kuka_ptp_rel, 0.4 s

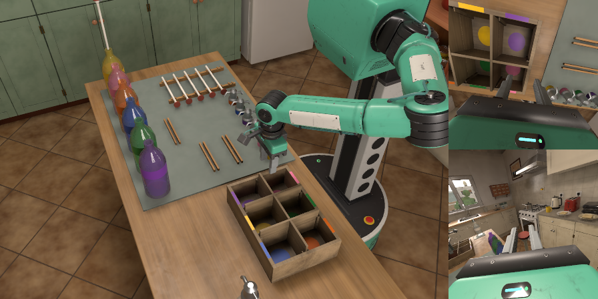R joints 85 57 -77 61 -12 48 -82, 810 -418 417, 64 77 0, 77 -64 0, 24. L joints 107 52 -119 114 -87 72 58, 524 265 142, 0 1 -100, -3 -100 -1, 46. Torso joints 700. Base. Camera 979 984 1055, -28 -64 -71, -91 42 -2

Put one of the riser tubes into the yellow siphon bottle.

R: PTP_REL {A1 -0.52, A2 -0.03, A3 0.15, A4 -0.05, A5 0.26, A6 -0.01, A7 -0.53}
R: GRIP(0.0)
L: PTP_REL {A1 -1.85, A2 -8.68, A3 0.92, A4 8.59, A5 -3.54, A6 -2.28, A7 17.79}
